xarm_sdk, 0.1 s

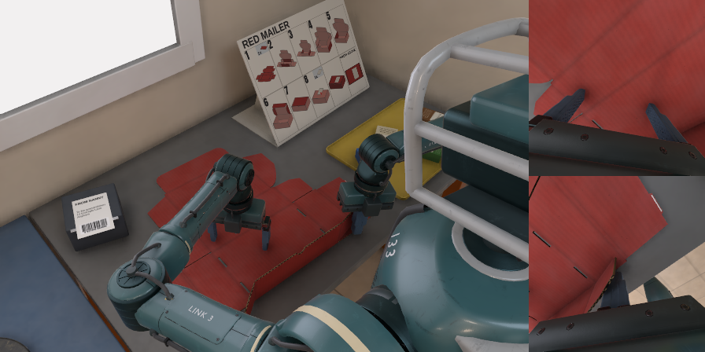R 335 -156 25, -1 12 -99, -47 -88 -10, 0. L 478 67 15, 1 -1 -100, -77 -64 0, 108. Base. Camera -74 416 836, 57 -44 -69, -61 -79 -1
right.set_servo_cartesian([334.6, -155.9, 25.1, -174.3, 3.9, -27.9])
right.set_gripper_position(0)
left.set_servo_cartesian([478.0, 66.9, 14.7, -179.9, -0.5, -50.1])
left.set_gripper_position(834)
base.move(0.0, 0.0, 0.0)

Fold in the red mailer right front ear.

right.set_servo_cartesian([371.9, -146.7, 24.2, -176.2, 2.3, -18.7])
left.set_servo_cartesian([475.3, 68.1, -5.2, -179.3, 0.2, -50.9])
left.set_gripper_position(838)
